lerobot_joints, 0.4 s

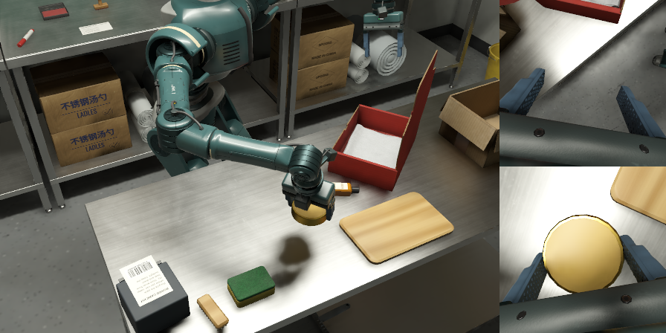R joints 90 59 -90 68 -70 88 -81, 522 -388 103, -1 34 -94, 100 0 -1, 88. L joints 112 60 -100 102 -76 77 -49, 496 256 201, 24 -24 -94, -97 -3 -23, 90. Torso joints 381. Base. Camera 794 -1239 994, -35 67 -65, 89 46 0
{"right_j1.pos": 90.3, "right_j2.pos": 59.5, "right_j3.pos": -90.0, "right_j4.pos": 68.5, "right_j5.pos": -70.3, "right_j6.pos": 87.9, "right_j7.pos": -81.2, "right_grip.pos": 80, "left_j1.pos": 112.2, "left_j2.pos": 60.0, "left_j3.pos": -100.3, "left_j4.pos": 101.6, "left_j5.pos": -75.9, "left_j6.pos": 77.1, "left_j7.pos": -48.7, "left_grip.pos": 82, "t1.pos": 381.1, "forward.pos": 0.0, "left.pos": 0.0, "turn_left.pos": 0.0}

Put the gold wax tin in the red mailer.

{"right_j1.pos": 95.0, "right_j2.pos": 52.3, "right_j3.pos": -91.2, "right_j4.pos": 76.3, "right_j5.pos": -69.2, "right_j6.pos": 85.8, "right_j7.pos": -65.9, "right_grip.pos": 71, "left_j1.pos": 113.7, "left_j2.pos": 59.9, "left_j3.pos": -102.2, "left_j4.pos": 101.6, "left_j5.pos": -75.3, "left_j6.pos": 76.3, "left_j7.pos": -49.0, "left_grip.pos": 82, "t1.pos": 380.8, "forward.pos": 0.0, "left.pos": 0.0, "turn_left.pos": 0.0}
